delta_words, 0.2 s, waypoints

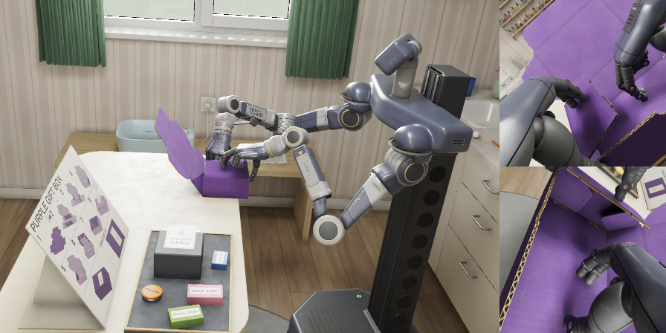R -36 889 1827, -1 100 0, -21 0 -98, 50, tips 14 15 125, 24 81 126, 6 79 126, -10 40 66, -21 39 60. L 21 820 1694, -34 93 9, 92 35 -16, 85, tips 16 3 124, 24 -97 125, 7 -96 125, -10 -40 66, -22 -40 59. Base. Camera 1747, 3 43 90, 100 -7 0

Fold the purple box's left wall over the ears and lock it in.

R right 1 down 2 away 1 cw 1 close 2t502503500i501500500m500501501r500500500l500500500 L left 3 down 5 away 2 tipright 1 close 16t499494501i502502501m500499500r500500500l500500500 B500500500
